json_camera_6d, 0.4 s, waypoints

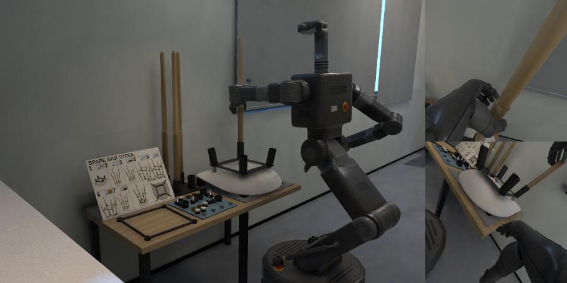R 615 187 2174, -16 95 25, -94 -23 25, 96, tips 15 -12 123, 21 106 124, 4 106 125, -13 107 122, -28 104 102. L 175 -211 2342, 31 54 79, 93 0 -37, 48, tips 15 -15 124, 21 -77 126, 4 -77 125, -12 -73 121, -28 -75 109. Base. Camera 1266, 0 -98 -21
{"right": {"position": [0.615, 0.187, 2.174], "rotation": [-0.293, 0.200, -0.935, -0.942, -0.225, 0.247], "gripper": 0.096, "thumb": [0.015, -0.012, 0.123], "index": [0.021, 0.106, 0.124], "middle": [0.004, 0.106, 0.125], "ring": [-0.013, 0.107, 0.122], "little": [-0.028, 0.104, 0.102]}, "left": {"position": [0.175, -0.211, 2.342], "rotation": [0.200, -0.845, 0.497, 0.929, 0.003, -0.370], "gripper": 0.048, "thumb": [0.015, -0.015, 0.124], "index": [0.021, -0.077, 0.126], "middle": [0.004, -0.077, 0.125], "ring": [-0.012, -0.073, 0.121], "little": [-0.028, -0.075, 0.109]}, "base": [0.000, 0.000, 0.000]}

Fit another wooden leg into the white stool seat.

{"right": {"position": [0.615, 0.187, 2.174], "rotation": [-0.293, 0.201, -0.935, -0.942, -0.226, 0.247], "gripper": 0.096, "thumb": [0.015, -0.012, 0.123], "index": [0.021, 0.106, 0.124], "middle": [0.004, 0.106, 0.125], "ring": [-0.013, 0.107, 0.122], "little": [-0.028, 0.104, 0.102]}, "left": {"position": [0.176, -0.211, 2.342], "rotation": [0.202, -0.840, 0.504, 0.931, 0.004, -0.365], "gripper": 0.059, "thumb": [0.015, -0.009, 0.124], "index": [0.021, -0.084, 0.126], "middle": [0.004, -0.084, 0.126], "ring": [-0.012, -0.084, 0.122], "little": [-0.028, -0.086, 0.109]}, "base": [0.000, 0.000, 0.000]}
